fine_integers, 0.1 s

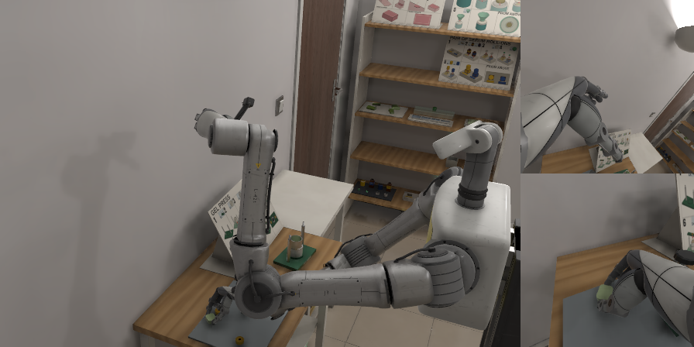R 764 21 35, 38 45 -81, 77 -64 0, 18, tips 15 26 134, 17 72 135, 7 48 72, -11 44 64. L 652 112 767, -4 -89 -45, -98 13 -15, 104, tips 9 10 133, 25 -112 135, 7 -113 135, -11 -113 131. Base. Camera 101 1242 1252, 34 -83 -44, -92 -39 3
76396,2122,3485,-24990,-11701,-8220,1768,1453,2611,13425,1659,7231,13512,732,4766,7191,-1071,4377,6412,65241,11182,76671,13767,-17250,10209,10370,877,989,13310,2491,-11247,13484,650,-11255,13531,-1137,-11326,13128,0,0,0

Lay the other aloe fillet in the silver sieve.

76339,2102,5465,-24984,-11706,-8227,321,1446,3165,13320,1668,6889,13510,730,4762,7182,-1071,4477,6412,65162,11145,76707,13770,-17258,10211,10370,877,987,13311,2492,-11248,13484,650,-11252,13532,-1137,-11325,13128,-2,3,0
